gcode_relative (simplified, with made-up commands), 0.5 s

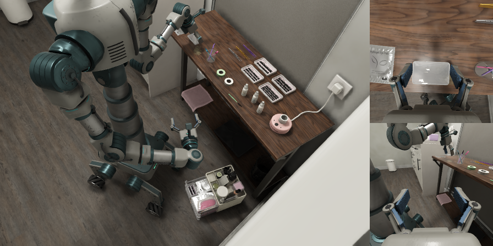R 284 70 789, -56 83 -7, 82 56 8, 96. L 130 580 809, 27 38 -88, 82 -57 0, 84. Base. Camera 535 -558 1772, -20 51 -84, 91 41 3

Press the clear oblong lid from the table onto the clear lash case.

T1 G91 G1 X20.8 Y-18.9 Z-10.4 A-3.6 B0.5 C-8.5 S96.0
T2 G91 G1 X-8.7 Y-26.8 Z4.8 A1.1 B-0.9 C-8.8 S79.0
